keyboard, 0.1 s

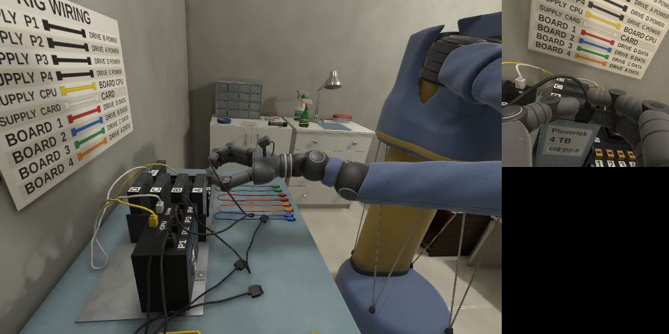R -90 237 516, -99 10 5, 3 -23 97, 11, tips 0 -19 158, 15 11 159, -15 18 161. Base. Camera 1231, 3 41 91, 100 -7 0

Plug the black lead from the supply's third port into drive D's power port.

> a10 f1 w6 x11
